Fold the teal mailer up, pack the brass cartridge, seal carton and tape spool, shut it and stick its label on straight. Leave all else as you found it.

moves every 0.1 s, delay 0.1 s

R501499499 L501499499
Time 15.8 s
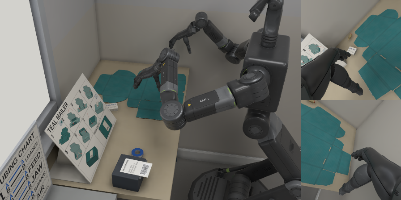C536 R545727690500600500407500536096t515488623i521606624m504606625r487607622l472604602e626730684 L499728593500600500593500464096t515512623i521394624m504394625r487393622l472396602e524706509

R501495499 L501496499e502502502
R501488499e504487503 L501488499e506503505
R501480499e506476505 L501480499e509500508
R501474499e505471505 L501474498e509495509
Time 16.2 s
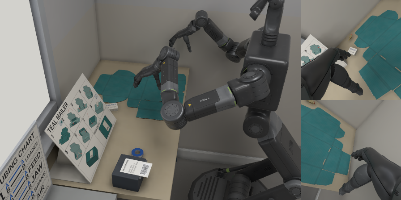C536 R545724690500600500407500536096t515488623i521606624m504606625r487607622l472604602e627728685 L499725593500600500593500464096t515512623i521394624m504394625r487393622l472396602e525707510

R501472498e502471505 L501473499e508492510
R500476499e503474503 L500477499e507491508
R500480499e504476502 L500481499e507491506
R500480498e505476502 L500480498e508492507
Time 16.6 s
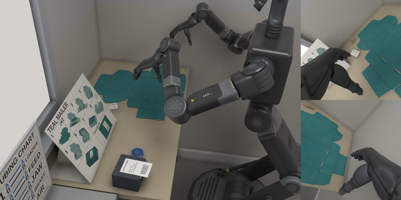C536 R545714691500600500407500536096t515488623i521606624m504606625r487607622l472604602e628716687 L499715593500600500593500464096t515512623i521394624m504394625r487393622l472396602e528704514

R501483498e506477502 L501483499e509494507
R501490499e507484502 L501491499e509500507
Re504493501 L501497499e507504505
hold
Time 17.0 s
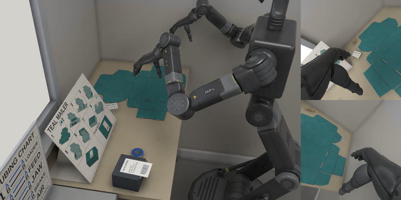C536 R545708690500600500407500536096t515488623i521606624m504606625r487607622l472604602e631706688 L499710593500600500593500464096t515512623i521394624m504394625r487393622l472396602e532702518

hold
hold
hold
Lt509495502i500496498m500499500
Lt540471500i502488494m500489498r500496499l500499500
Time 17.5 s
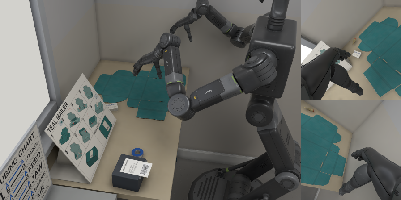C536 R545708690500600500407500536096t515488623i521606624m504606625r487607622l472604602e631706688 L499710593500600500593500464096t515512623i521394624m504394625r487393622l472396602e532702518

Lt558440485i504472483m500473493r498485494l497496497
Lt545417464i505465474m500466486r497477489l493488491
Lt503415453i504473477m500473485r496475484l490483485
Lt481443466i502488487m500485489l492487488
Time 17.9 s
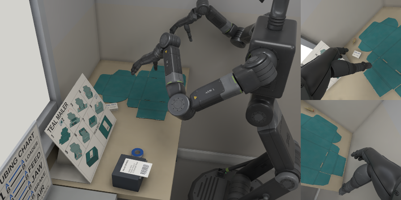C536 R545708690500600500407500536096t515488623i521606624m504606625r487607622l472604602e631706688 L499709593500600500593500464071t576454609i525370610m504367618r486378616l469392600e532702518

Lt480472482m501490491r498490492l495494493
Lt491492495i501497496m501493493r499493493l497497496
Lt495497499r499494494l499499499
Rt509505502i500504498m500501500 Lt497499501m500498498l499496495
